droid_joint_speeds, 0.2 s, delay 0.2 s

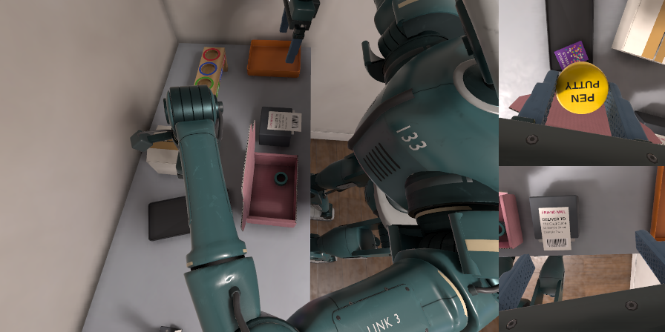R joints 104 83 -73 136 -73 103 -134, 305 -302 318, 17 3 -98, 17 -99 0, 110. L joints 107 26 -93 97 -86 89 -106, 487 70 293, 22 1 -98, 6 -100 1, 50. Torso joints 400. Base. Camera 328 267 756, 9 -41 -91, -99 -10 -5

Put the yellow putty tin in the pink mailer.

[0.00, 0.00, 0.00, 0.00, 0.00, 0.00, 0.00, 0.00, 0.20, -0.18, 0.10, 0.58, 0.24, -0.02, 0.65, 0.63, 0.001, 0.000, 0.000, 0.00]
